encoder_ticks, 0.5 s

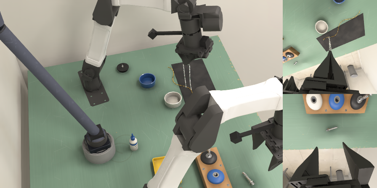R joints 1 26 73 81 88 -1, 401 -292 118, -1 3 -100, -4 100 3, 75. L joints 36 19 72 81 91 -13, 345 110 164, 12 -6 -99, 75 66 5, 0. Camera -91 -924 1166, 18 68 -71, 94 -34 -8
2056,2342,2883,2971,3052,2032,75,2457,2264,2863,2974,3086,1901,0

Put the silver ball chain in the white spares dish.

2056,2342,2883,2971,3052,2032,75,2504,2196,2936,2997,3088,1954,0
